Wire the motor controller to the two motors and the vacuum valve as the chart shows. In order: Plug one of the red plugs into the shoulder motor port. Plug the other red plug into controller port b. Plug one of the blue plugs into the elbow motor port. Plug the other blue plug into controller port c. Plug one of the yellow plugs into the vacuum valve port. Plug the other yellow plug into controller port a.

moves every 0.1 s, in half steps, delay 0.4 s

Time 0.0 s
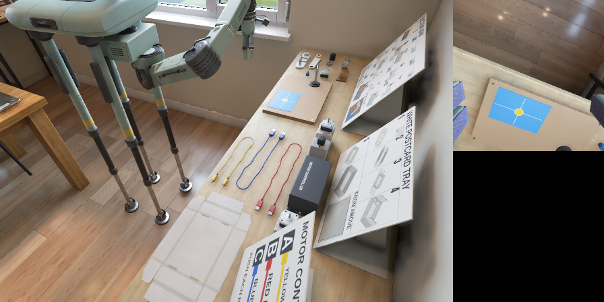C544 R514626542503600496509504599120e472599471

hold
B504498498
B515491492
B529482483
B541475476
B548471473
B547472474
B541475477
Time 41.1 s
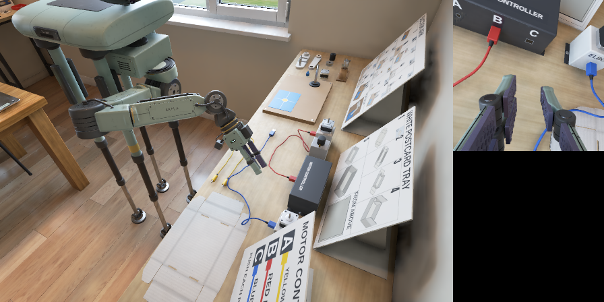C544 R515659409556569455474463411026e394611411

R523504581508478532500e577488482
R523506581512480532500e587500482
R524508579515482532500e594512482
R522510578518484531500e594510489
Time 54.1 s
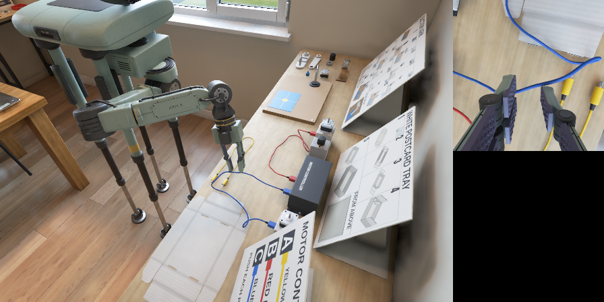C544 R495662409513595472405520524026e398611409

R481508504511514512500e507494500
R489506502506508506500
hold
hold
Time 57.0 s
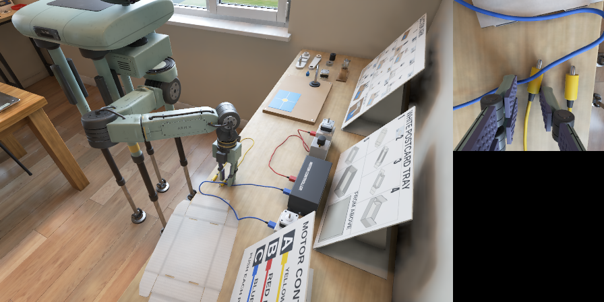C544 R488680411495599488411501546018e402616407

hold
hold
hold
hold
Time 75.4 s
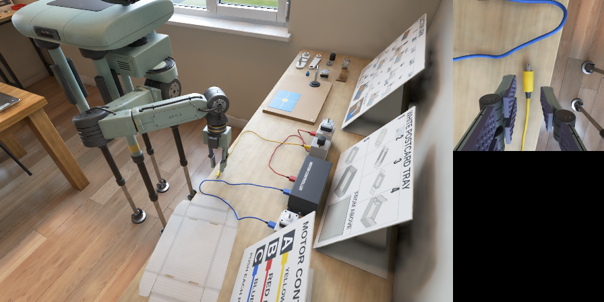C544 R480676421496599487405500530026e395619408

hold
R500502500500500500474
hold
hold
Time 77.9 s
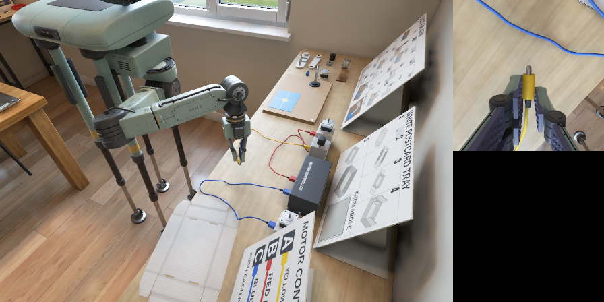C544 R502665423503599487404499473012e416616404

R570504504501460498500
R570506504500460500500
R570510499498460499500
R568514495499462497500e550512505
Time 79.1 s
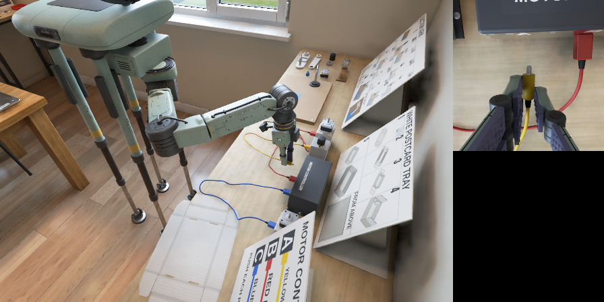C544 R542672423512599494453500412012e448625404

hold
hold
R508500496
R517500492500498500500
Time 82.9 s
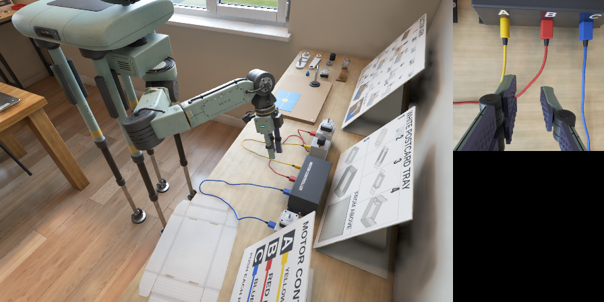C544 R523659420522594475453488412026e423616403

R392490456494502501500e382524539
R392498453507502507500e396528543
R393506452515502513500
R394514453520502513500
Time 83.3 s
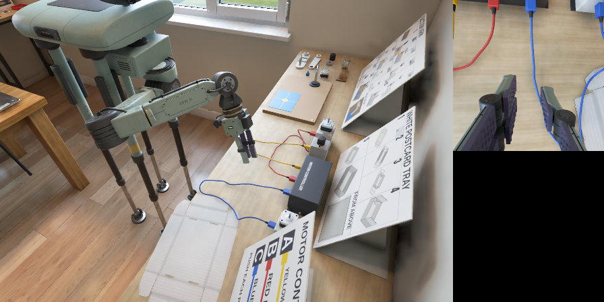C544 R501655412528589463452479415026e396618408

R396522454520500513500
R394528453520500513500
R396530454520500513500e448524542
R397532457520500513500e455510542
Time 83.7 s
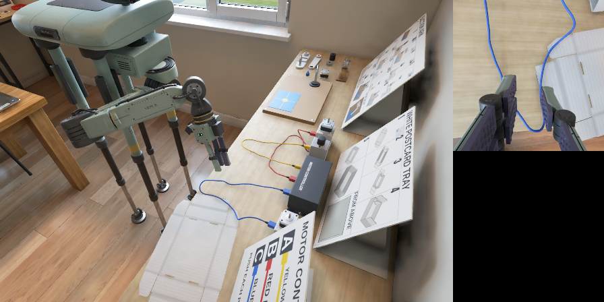C544 R479655402523592467452481414026e376625417

R397534457520502513500e454486546
R401542457520502513500e464486539
R419554462518500512500e481504521
R444572469517500511500e490524508
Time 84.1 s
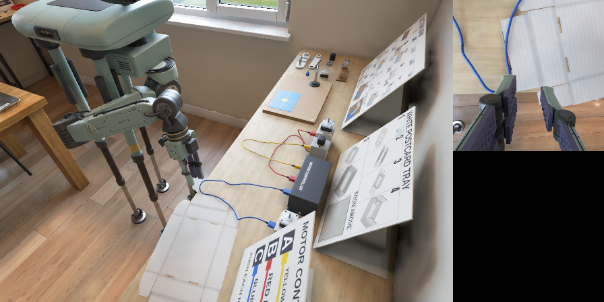C544 R457661393514597481454490412026e364631426

R467576480510500509500e497526501
R490562491
R504540493
R517518492
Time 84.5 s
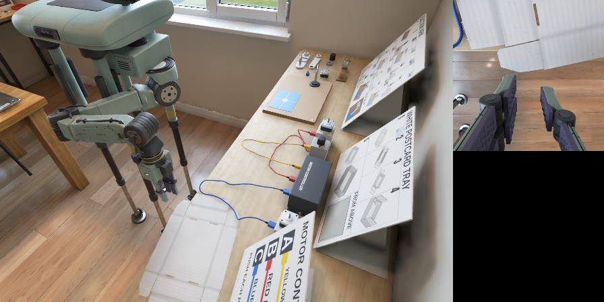C544 R438671385506600495454499411026e358632432

R522504488
R527500485
R526500486
R521500490
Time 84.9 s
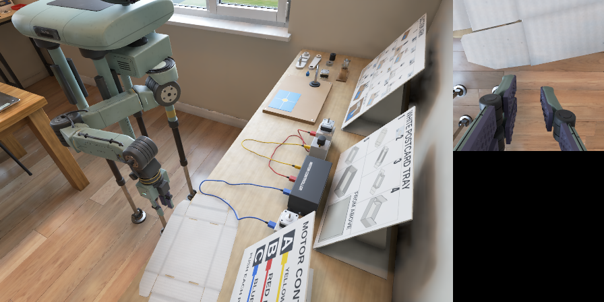C544 R436682382503600499454500411026e359636430

R513500495
hold
R501500498
hold
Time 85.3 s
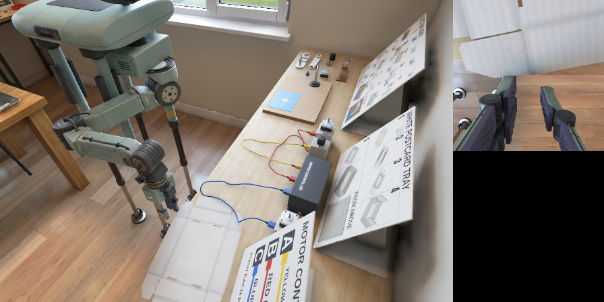C544 R442682380503600498454500411026e364635426

hold
hold
hold
Re504524498
Re509546494
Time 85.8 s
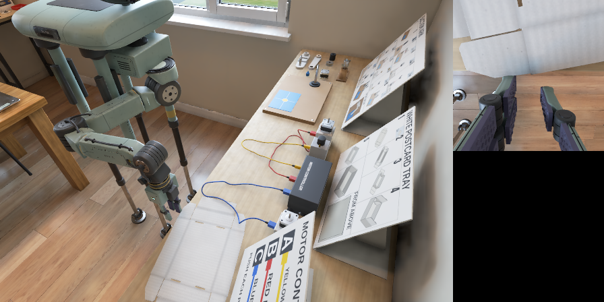C544 R443682379503600498454500411026e364635426

R500498500e509542494
R492480504e495494504
R482460509
R483444510488498497500
R494444508475496495500e467446535
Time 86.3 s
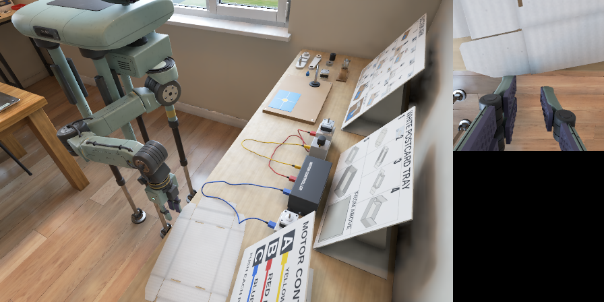C544 R443682379503600498454500411026e365642425

R504446508466494494500
R512448508464492493500
R518450505464492493500
R521454505463494494509e488506514
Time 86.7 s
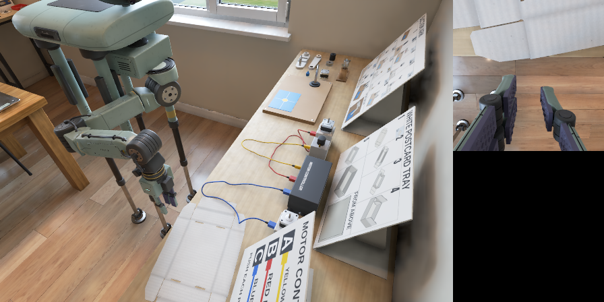C544 R440672381505599489455493411026e360635429

R523454506462494496500e495524504
R524456507463494494517e499524502
R525458505463494494500e498524499
R525458505463494497512e498512499
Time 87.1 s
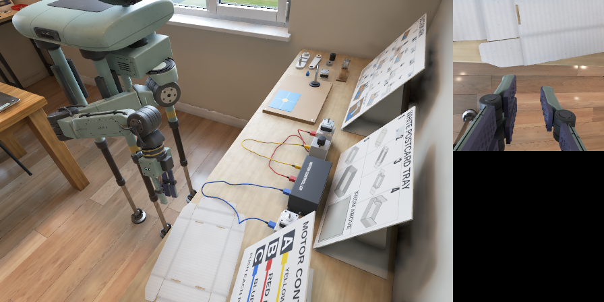C544 R443662382510593464459471414026e356631434

R527458506463494497500
R525462505466494496513
R519468503472496498500
R515476503479498498500
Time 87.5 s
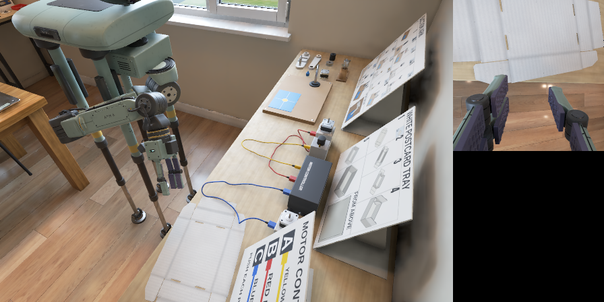C544 R449652383515579441461450422047e356636434

R509486501489498498500
hold
hold
hold
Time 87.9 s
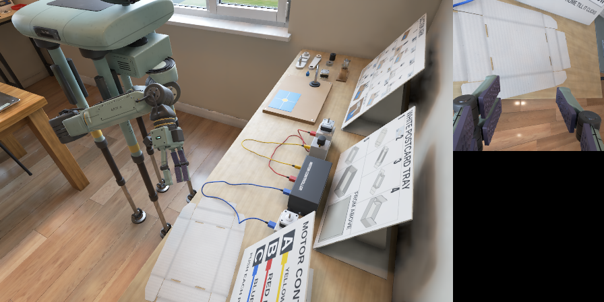C544 R453646384518566427462436433060e356635434

hold
hold
hold
hold
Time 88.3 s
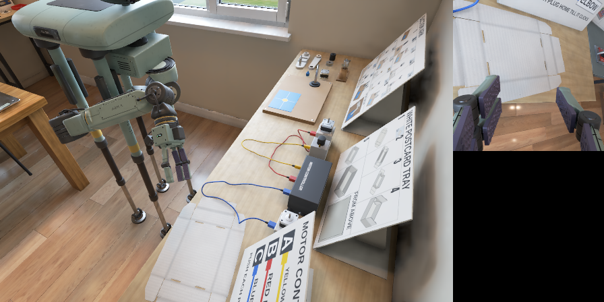C544 R453645384519564426462435434060e356635434

hold
hold
hold
hold
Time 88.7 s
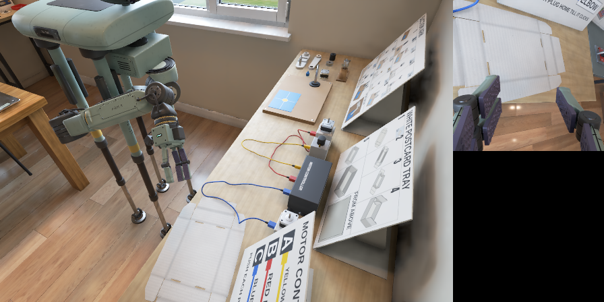C544 R453645384519564426462435434060e356635434

hold
hold
hold
hold
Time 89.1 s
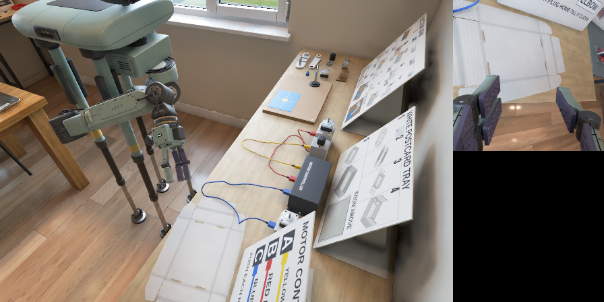C544 R453645384519564426462435434060e356635434

done
